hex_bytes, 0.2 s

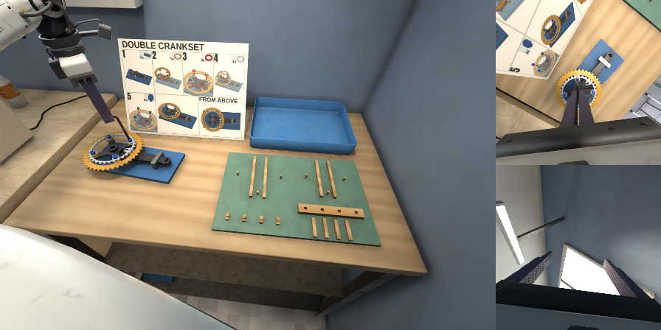R 134 -524 206, -41 -32 85, 15 90 41, 128. L -384 343 488, 0 100 0, 58 0 -82, 5. Base. Head 22 48. Camera 1359, 0 74 67, 100 0 0

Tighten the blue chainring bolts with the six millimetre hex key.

8008008008008008000007F880E7F480080473CFE0800800800800800
